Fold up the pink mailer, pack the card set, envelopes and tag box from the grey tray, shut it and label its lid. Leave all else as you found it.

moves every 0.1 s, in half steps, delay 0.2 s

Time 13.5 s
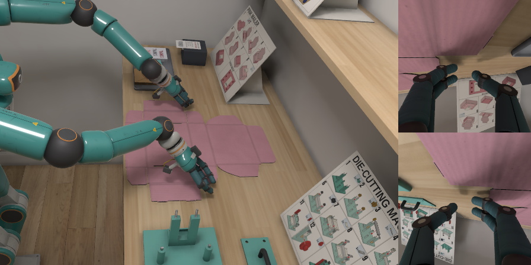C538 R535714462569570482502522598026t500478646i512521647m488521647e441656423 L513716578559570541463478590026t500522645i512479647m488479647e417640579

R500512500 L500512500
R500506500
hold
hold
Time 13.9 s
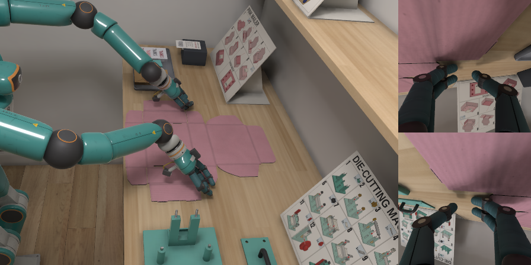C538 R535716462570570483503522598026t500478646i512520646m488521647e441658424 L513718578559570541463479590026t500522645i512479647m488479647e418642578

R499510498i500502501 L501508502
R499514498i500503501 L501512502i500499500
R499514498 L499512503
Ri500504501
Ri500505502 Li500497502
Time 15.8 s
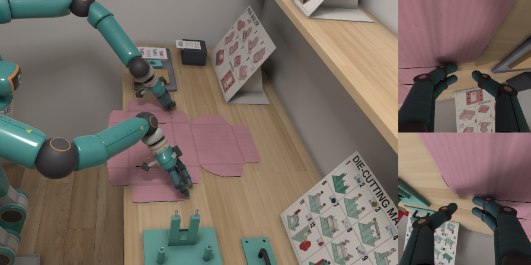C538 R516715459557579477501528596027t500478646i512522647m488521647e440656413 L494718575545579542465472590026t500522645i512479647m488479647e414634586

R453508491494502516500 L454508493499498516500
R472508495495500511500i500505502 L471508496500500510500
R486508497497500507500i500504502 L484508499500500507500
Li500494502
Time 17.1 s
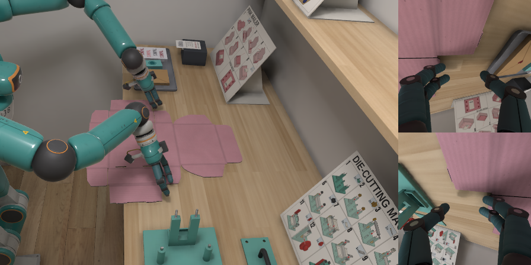C538 R503712457545585472498532595067t500459646i512547647m488539647e440653409 L483712573533586540467471590069t500542646i512451647m488460647e411628591

R454494532511498502500i500497501 L515488497466496489500t500503500i500502501
R445498536512498504500m500501500 L514490495466496489500
R443500537513498505500e495504493 L515488494466494489500
R443500537513500505500 L515488494466494489500
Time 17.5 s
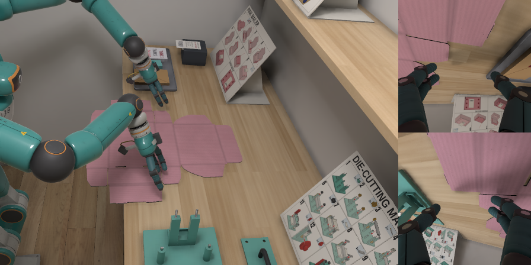C538 R496708462544587478496526596092t500445645i512555646m488554646e440653407 L486709571539590522463493593099t500558645i512442646m488443646e406627597

R445500536513500505500 L517490496466496487500
R442500535513498505500 L514494495465496488500
R442498535515498504500 L515490494466496489500
R443500537515498504500 L517488496468494488500
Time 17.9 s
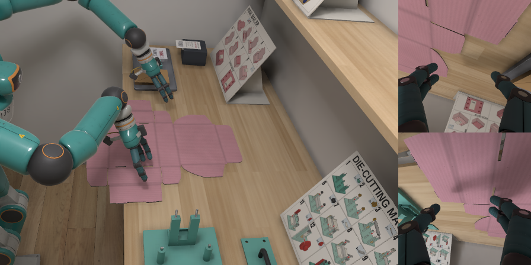C538 R484708470542590487495516599092t500445645i512555647m488554646e439654406 L490706569546589501460520589099t500559645i512443647m488443646e401628602

R443500537513498505500 L515490494468494488500
R443498537513498505500 L514490495465496488500
R444500539512498504500 L514490495465496488500
R446504538509498503500 L514492495468496488500e485524510
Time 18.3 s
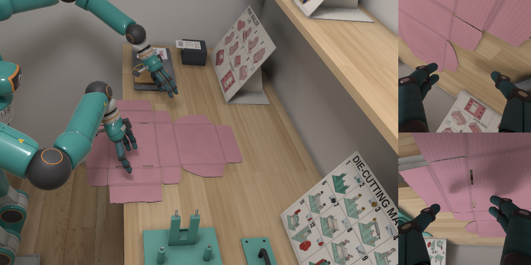C538 R473707478540592497493506600092t500445645i512555647m488554646e438657406 L493704568553583484459542581099t500559645i512443647m488443646e396632607

R447508539508500504500 L517492496468494488500e487528509
R448512541505500504500 L517490496465494488500e486538507
R449516542502500503500 L514494495466496489500e486548507
R451514546 L515488494466496487500
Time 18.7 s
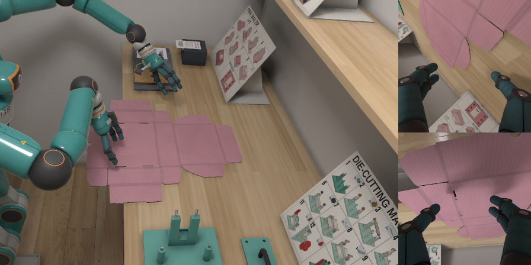C538 R459707487537593506492497600092t500445645i512555647m488554646e438661410 L497700566561570464461567564099t500559645i512443647m488443646e393638609

R450520544499500503500 L514496493466494489500
R451518546499498503500 L515490494466494487500
R450520544499498503500 L515492494468494488500
R454520542499500503500 L515498494469494490500
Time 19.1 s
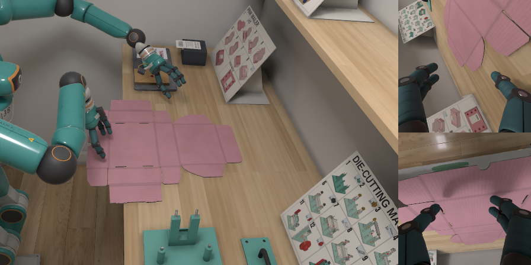C538 R448711497535593506492496600092t500445645i512555647m488554646e438666419 L500698564568554450465584542099t500559645i512443647m488443646e390649610

R472522527 L515510494480498492500
R491524508 L517528496
R502526499 L521534495
R502528499 L520538494500498500500
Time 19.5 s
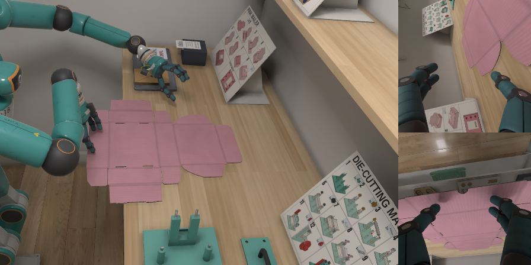C538 R439715505534594506492497600092t500445645i512555647m488554646e436670429 L504697562573537443471593523099t500559645i512443647m488443646e388662607

R502528499 L521538495
R503526501i500499500 L523534494
R502516499 L532520483
L540508470
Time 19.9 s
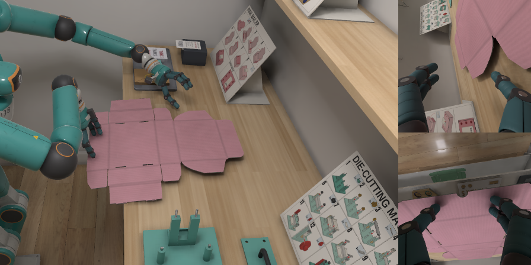C538 R439721505534594506492496600093t500445645i512555647m488554646e435673428 L508705561574537443471593522099t500559645i512443647m488443646e392669601

R500500500 L544504465e547490453
L544504465e548488447
L545502466e548490440
R500498500i500499500 L540506467499500503500e546492439
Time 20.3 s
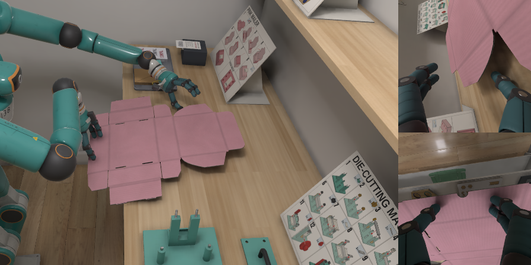C538 R440723505534594506492496600093t500445645i512555647m488554646e434673428 L516707556574536443471593522099t500559645i512443647m488443646e400670591

R503478501502500492500 L527502479
R508458502503500483500
R526452509504500478500
R546460514505500475500
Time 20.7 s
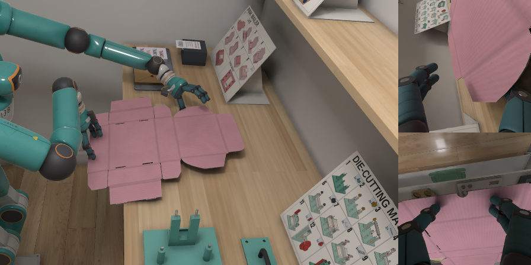C538 R440721505536593507491496600092t500445645i512554646m488554646e435673428 L524708549573537443471593522099t500559645i512443647m488443646e409668580

R571468519505500472500e516466509
R590472525506500469500
R594482527506500469500 Lt500499500
R591496527506500469500
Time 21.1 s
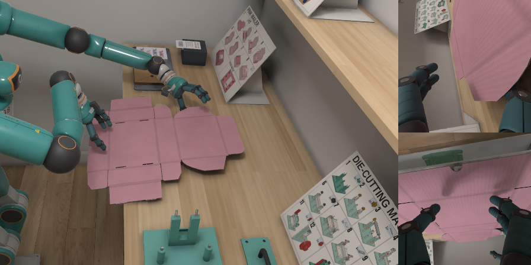C538 R450712508552585510491494599092t500445645i512554646m488554646e438667430 L524708550574537443471593522099t500559645i512443647m488443646e409668580

R581514519505500475500
R567530512505500482500
R536536507502498489500
R511536502501498494500
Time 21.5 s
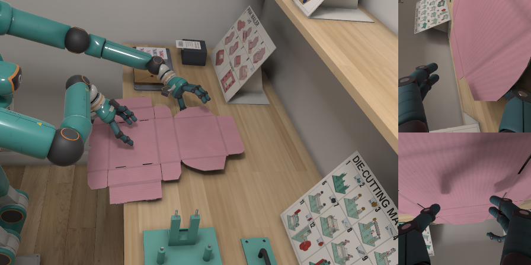C538 R470710513569571512490493599092t500445645i512554646m488554646e439664432 L524708550574537443471593522098t500558645i512443647m488443646e409668580

R498532501
R497532499502500499500
R497524499
R496520498i500501500
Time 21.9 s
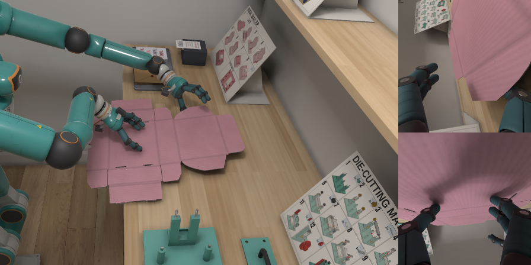C538 R475716514573567514489492599092t500445645i512554646m488554646e437667432 L524708550574537443471593522098t500558645i512443647m488443646e409668580

R496520498499500503500t500501501
hold
Ri500501501 L504494495
L506472474498504497500
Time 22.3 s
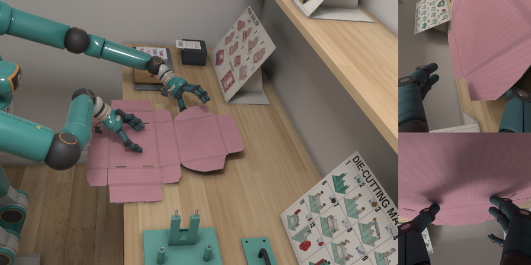C538 R475717514574566514489492599093t500444645i512554646m488554646e437668433 L524708550574537443471593522098t500559645i512443647m488443646e409668580

Rt500501501 L507448454494510492500
L498432458495514489500t500499501
Ri500502500 L483426468495518486500
R496520501t500503501 L467428477500520483500
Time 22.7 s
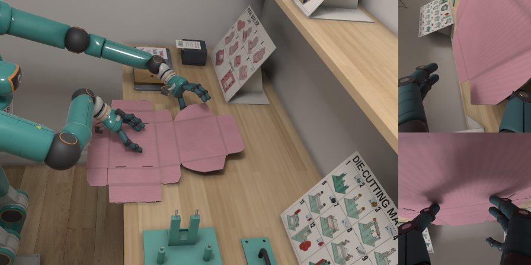C538 R475717514574566514489492599093t500443645i512553647m488554646e437668433 L524703545573534440474594522100t500560645i512443647m488443646e409667580

Rt500504501 L458434481506520477500t500495501
Rt500505501i500503500 L453442481510522476500t500494501e471496542
L453450481513524476500t500493501e478492535
Rt500506500 L452456480513526476500t500492501e479494529
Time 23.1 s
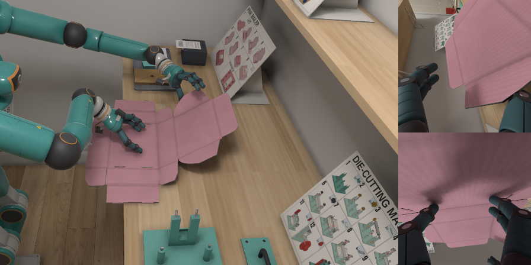C538 R476717514574565513490492599095t500442646i512553647m488554646e437668433 L518689541568526431490596526103t500563645i512443647m488443646e404667588

Ri500503500 L450466481513526476500
Rt500506500i500503500 L447470483513526476500t500492502
Rt500507501 L445472484513528476500
L442478487513526476500t500494501
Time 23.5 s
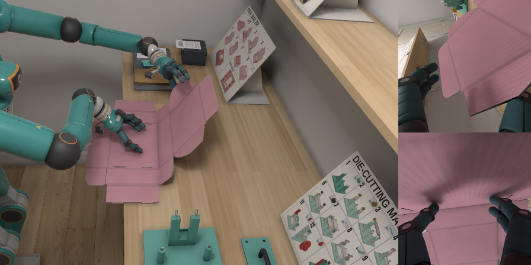C538 R476717514574565513490492599094t500443645i512554647m488554646e437668433 L507681538559523423511593536100t500560645i512443647m488443646e399666595

Rt500507501 L440484488513526476500
Rt500507501 L440490491513526476500e476502522
L440492491513526476500t500498500e478502520
Rt500508501 L438498492513524476500t500499500e474504518
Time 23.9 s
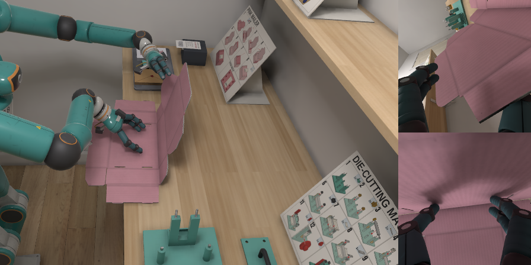C538 R476717514574566513490492599094t500443645i512555647m488554646e437668433 L494676535547522415535585541096t500556646i512443647m488443646e394667600

L437500490513522476500e472506519
Rt500508501 L436504488515520475500t500501500e467504523
Rt500508501 L434514489519518475500
L433518491521516474500t500501500
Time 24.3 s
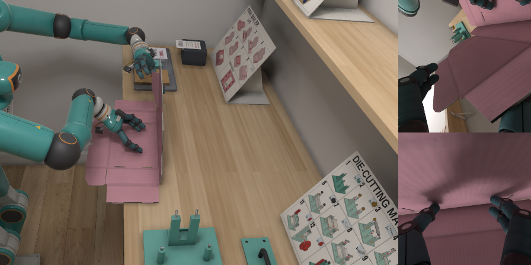C538 R476717514574566513490492599094t500444645i512555647m488554646e437668433 L480674533536523409556572540096t500556646i512443647m488443646e388667604

Rt500508501i500501500 L432524489519512472500
L433530488518510473500
L437536490518512473500t500500499e452506521
Rt500509501 L438542492519512472500
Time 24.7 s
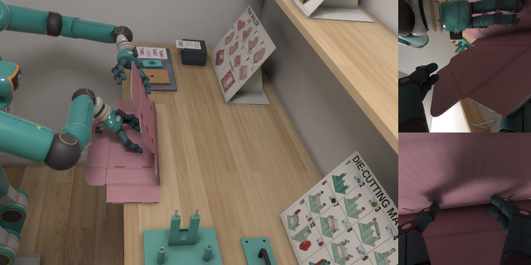C538 R476717514574566513490492599094t500444645i512555647m488554646e437668433 L467678531530529409572555542098t500558646i512443647m488443646e378669610

L449540494517510476500t500499500
Ri500500501 L496508501502502496500
Ri500499500 L546474510488494518500
L570462513481490528500
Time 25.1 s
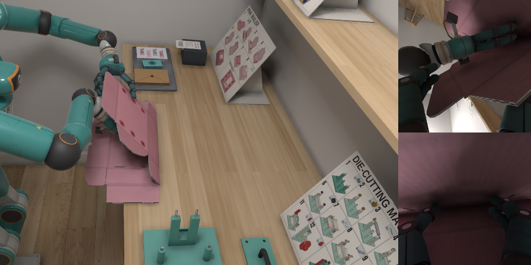C538 R476717514574566513490492599093t500444646i512555646m488554646e437668433 L452687528530535411586531541099t500559645i512443647m488443646e368671614

L574464512480488531500e554488480
L574470512480488531500e553486478
L575476514479486529500t500501500e552490474
Rt500507500 L578484514481484528500e548494471
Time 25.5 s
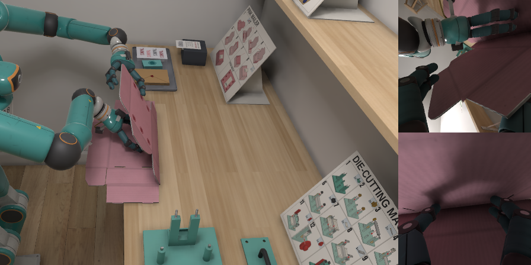C538 R476717514574566513490492599092t500445646i512555646m488554646e437668433 L462681530530531410578546542098t500558645i512443647m488443646e377670610

L578488514481484528500e547494470
Ri500499501 L574496512482482527500e541496472
Rt500506501 L568504511484478526500e533496474
L566508511485476525500e528496478
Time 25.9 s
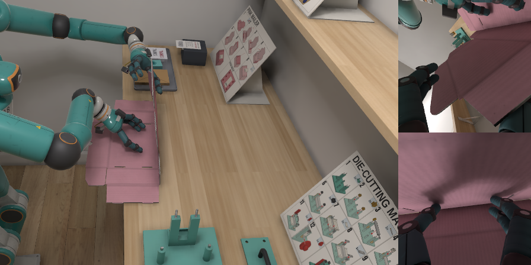C538 R476717514574566513490492599092t500446645i512555646m488554646e437668433 L480676533534524409559570540098t500558645i512443647m488443646e389668604

Ri500499501 L566510511487474524500e527494479
L563518510487474524500e524498478
L561518511487474524500e523496477
Ri500499500 L558528511485474525500e523500477
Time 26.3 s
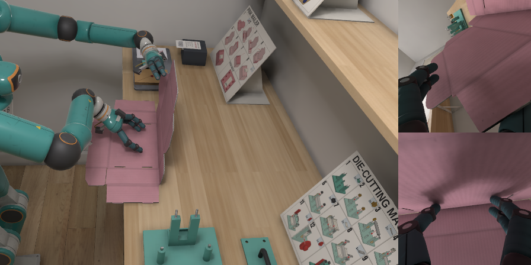C538 R476717514574565513489492599092t500445646i512554647m488554646e437668433 L495677535544521413537584540098t500558645i512443647m488443646e396667598

Rt500506500 L557528512484472523500e520500476
L554534511487474524500e521502474
Rt500505500 L550528509488476521500t500501500e521500474
L531524506492484513500
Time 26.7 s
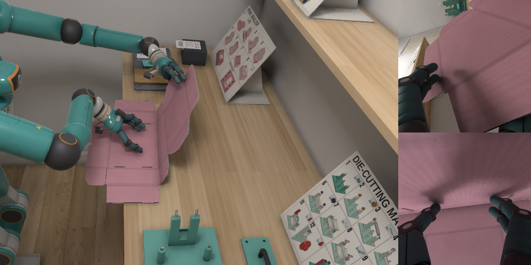C538 R476717514574565513489492599092t500445646i512554647m488554646e437668433 L508682538557522421514592535098t500558645i512443647m488443646e401666593

hold
Rt500504501 L503502501
hold
R496516498499500506500 L497500507i500503500m500505500
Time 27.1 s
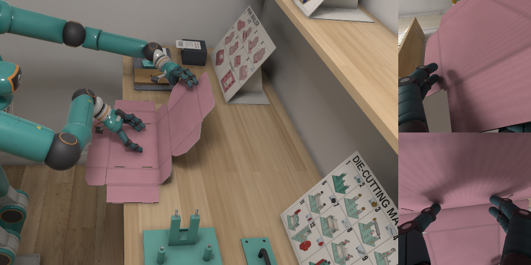C538 R476717514574565514489492599091t500446645i512554647m488554646e437668433 L515686539563523426501595531099t500559645i512443647m488443646e404666589

R503496491499504516500t500504501 L472490534t500499500i500511500m500513500
R509478482497508524500e513470491 L448482565i500511500m500513500
R514474478497506527500t500499500i500499500 L439480577503500501500i500511500m500513500
R511486480496502529500t500496499 L446488569507502503500i500512500m500513500
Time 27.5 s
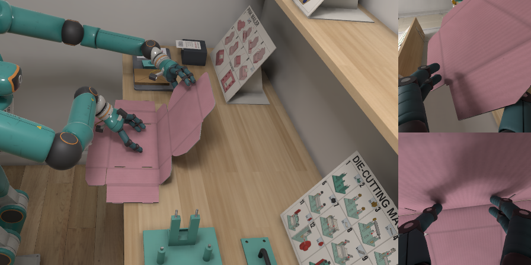C538 R476716512570571511492492599088t500449646i512554647m488554646e437667432 L511685544563523426501595531092t500559645i512449647m488451646e401667592

R510500479496502529500 L466510553513506505500i500512500m500512500
R509502482496500529500i500501500 L486526539522510507500i500512500m500512500e502470510
R511502480496500529500 L500540532528514509500i500512500m500512500e524466496
R511500480496500529500t500499500 L507544527532514512500i500512500m500512500
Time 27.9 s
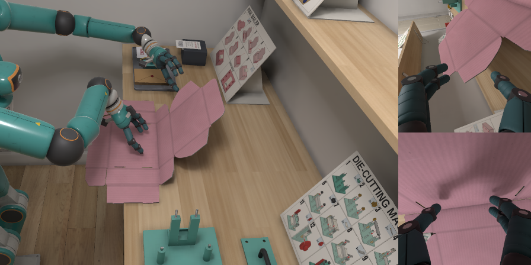C538 R478714508554584507496494600091t500446645i512554647m488554646e439662430 L501684557561530427500592538077t500559645i512463647m488466646e391664604

R508502480496500529500 L508552522534514513500i500513500m500511500
R509498482496500529500 L510546522534512511500i500513500m500511500
R509504482496500529500 L510550522534512511500t500498500m500507500
R507506483497500527500 L510552522535512512500t500482500i500505498m500505498
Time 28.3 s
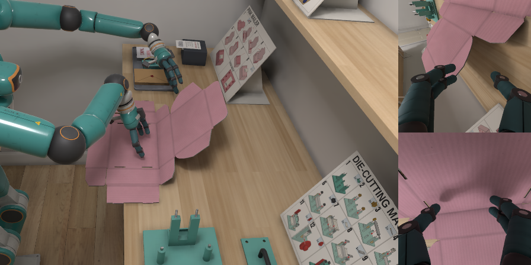C538 R480713504535594505496496600092t500445645i512554647m488554646e441659429 L502693564550552431498581559063t500558645i512477647m488479646e397657601

R507508485496500522500 L510550522535514512500t500490500i500504499m500502500
R505510489498500518500 L509550520532514512500t500486500i500503500m500503501
R503516493499500513500 L507550514532512512500t500488500m500502501
R502522496498500508500 L507550503531510510500t500488500
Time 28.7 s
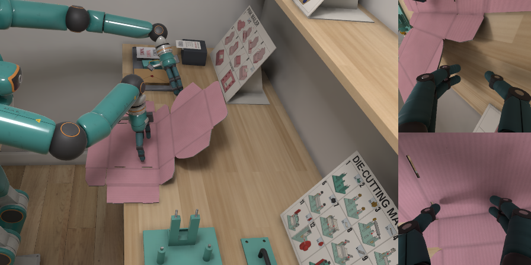C538 R481714500517599502497498600092t500445645i512554647m488554646e441657430 L504704569539571442500563577044t500546646i512485646m488485646e407653593

R501524497499500506500 L506548469521506505500t500488500i500501500
R499524498 L499546440509502503500t500488500
R499520498 L482530446t500487500
R499520498498502501500 L467510470t500487500e461504563
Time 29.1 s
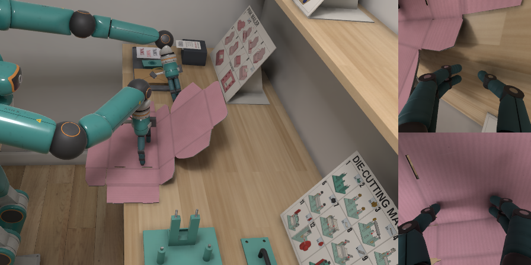C538 R481717500511599502496498600092t500445645i512554646m488554646e441658432 L505713568532582453502549587029t500534646i512487646m488487647e415652581

L453500489501500502500i500501500m500502500
R499518498 L442498494505500504500t500491496i500508497m500508497
L433504495509498506500t500485492i500514494m500514494
Rt500501501 L434498497512498506500t500487493i500512495
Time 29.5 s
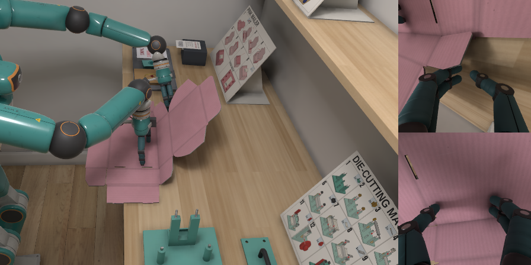C538 R481718500510599502497498600093t500444645i512554646m488554646e440658433 L499716560531584455501547588014t500518646i512487646m488487647e408653591

L437496493513498508500t500494498i500506498m500505498
Rt500502501i500501501 L443494484516496509500t500501501i500499501m500499501
L450490469517496510500t500507504i500494503m500494503e495462513
L459486455517496510500t500506505i500488505m500490504
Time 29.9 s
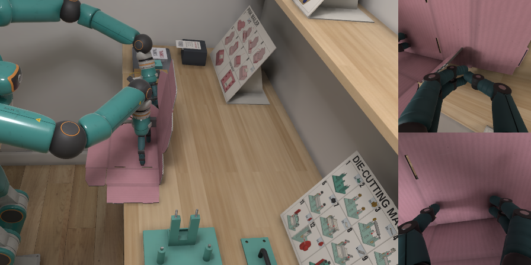C538 R481718500510599502497498600093t500444645i512554646m488554646e440659433 L482717559527589464496538592000t500507640i512498642m488498642e399649603

L472484446517498510500i500487504
L485484440513498508500i500489503
L499484440511498505500i500493502
Rt500503500 L511486442508498504500i500499500m500498500
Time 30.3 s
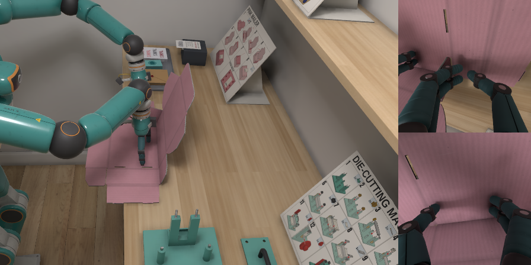C538 R481718500510599502497498600093t500444646i512554646m488554646e440659433 L474714549521595477492526596008t500514645i512487647m488489646e400642603

Ri500502501 L518490449i500503499
L523494460504500502500i500504499
L526496467504500499500m500498501
Rt500502501 L526498470504500499500
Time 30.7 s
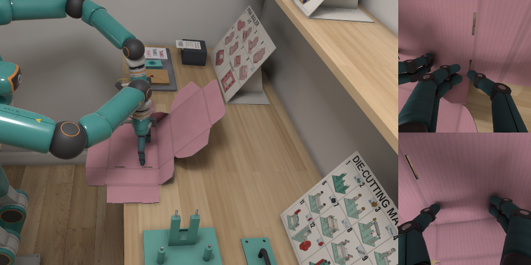C538 R481718500510599502497498600093t500445645i512554646m488554646e440659433 L476711538519596482490521597010t500514646i512485647m488488646e407641596

Ri500501501 L513484484
L487450506e491464516
L458436517502500496500
L437456504505498489500
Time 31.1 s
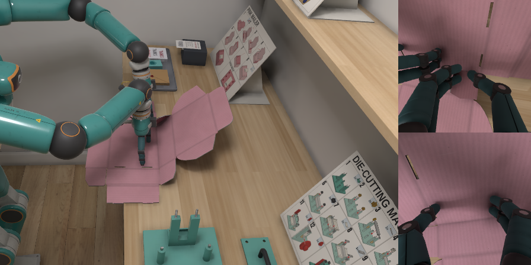C538 R481718500510599502497498600093t500445645i512554647m488554646e440659433 L479708533520597484490518598009t500514646i512487647m488487647e412640589

L425488484507498485500m500501500
R499520498 L417512468511498480500
L409526461511496478500
Rt500503500 L407530457511496478500
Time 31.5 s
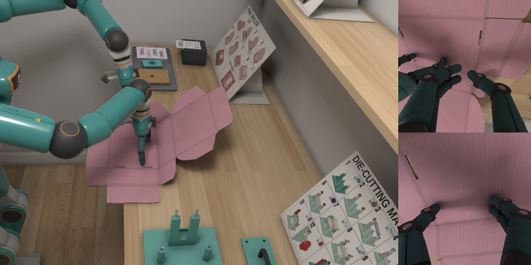C538 R481717500510599502497498600093t500444646i512554647m488554646e440658433 L465700533529595489490514598009t500514646i512487647m488487647e405633598

L407532457511496478500
L411536459510498476500
L414546464506500477500e520560466
Rt500503501 L420558473502500479500e513574469
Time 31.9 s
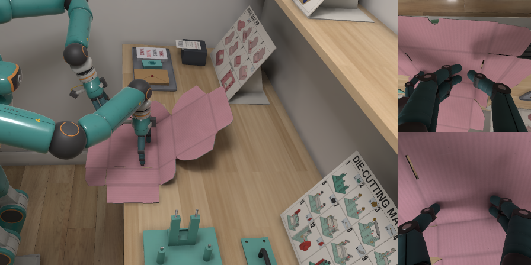C538 R481718500510599503497498600093t500445645i512554647m488554646e440658433 L445707524546589498490507599009t500514646i512487647m488488647e405637598

L431566482500502478500e499586474
L448572488497504475500e485590481
L468576493496506473500
L496576498497506471500
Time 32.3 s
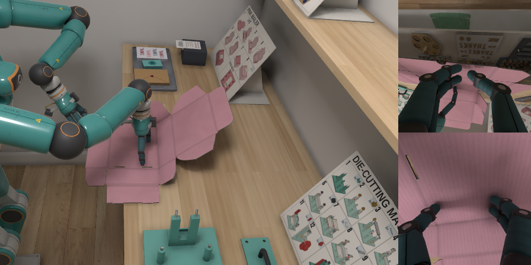C538 R481717500510599502497498600093t500445646i512554647m488554646e440659433 L429719518561580498492508599009t500514646i512487647m488488647e408653591

L508562502498506472500
L508532502m500499500
hold
hold
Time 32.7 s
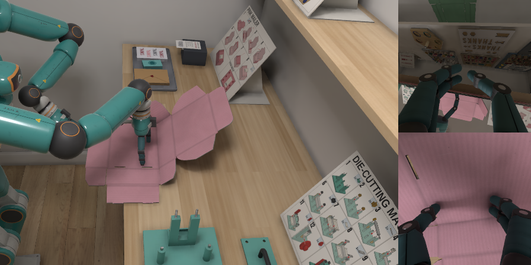C538 R481717500510599502497498600093t500445646i512554647m488554646e440659433 L427733518575566494498511599009t500514646i512487647m488488647e402669590

L503502501500500500500
Ri500501500
hold
hold
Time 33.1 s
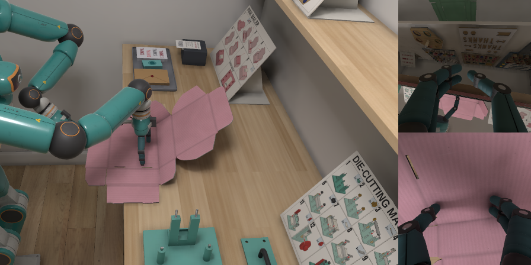C538 R481717500510599502497498600093t500445646i512554647m488554646e440658433 L428733517575566494498511599009t500514646i512487647m488487647e401670590

Rt500503500
L504500502
hold
Ri500501501
L501502502
hold
L503498501
L512476504501498512500e517468503
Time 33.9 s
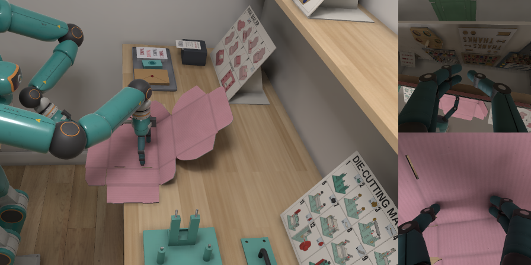C538 R481718500510599502497498600093t500445645i512555646m488554646e440659433 L428733518575566494499511599009t500514646i512487647m488487647e401670590

Rt500503501 L522452507502496523500e527436508
L526438506503494529500e529420507
Ri500500501 L528436505504492531500e527418503
R497520499498500501500 L533442506504492534500m500499500e524420500
